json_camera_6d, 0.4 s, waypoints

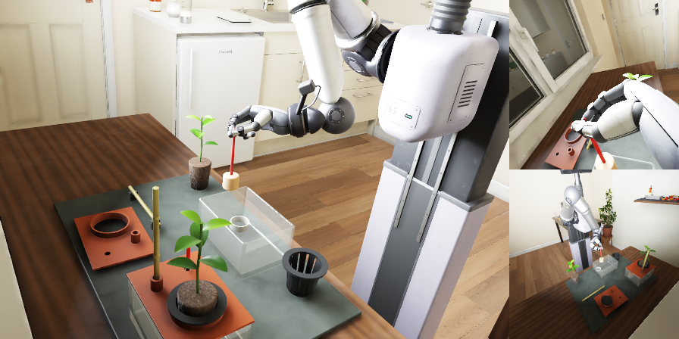R -47 -72 796, -83 46 -31, -52 -44 73, 2, tips 18 20 105, 17 34 96, 4 36 94, -7 24 62. Base. Camera 551, 10 -88 -46
{"arm": {"position": [-0.047, -0.072, 0.796], "rotation": [-0.199, -0.769, -0.607, -0.522, -0.441, 0.730], "gripper": 0.002, "thumb": [0.018, 0.020, 0.105], "index": [0.017, 0.034, 0.096], "middle": [0.004, 0.036, 0.094], "ring": [-0.007, 0.024, 0.062]}, "base": [0.000, 0.000, 0.000]}

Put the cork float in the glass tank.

{"arm": {"position": [-0.023, -0.062, 0.831], "rotation": [-0.211, -0.780, -0.589, -0.462, -0.452, 0.763], "gripper": 0.000, "thumb": [0.019, 0.022, 0.105], "index": [0.017, 0.034, 0.096], "middle": [0.004, 0.035, 0.094], "ring": [-0.007, 0.024, 0.063]}, "base": [0.000, 0.000, 0.000]}
